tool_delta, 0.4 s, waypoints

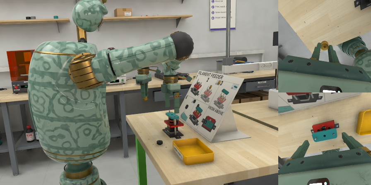R 138 285 1067, 0 100 0, 23 0 -97, 110. L 17 264 1302, 0 100 0, -44 0 -90, 25. Base. Camera 1262, -1 19 98, 100 6 0

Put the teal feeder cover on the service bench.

R500500530500500499500 L500500500500500500476 B500500500
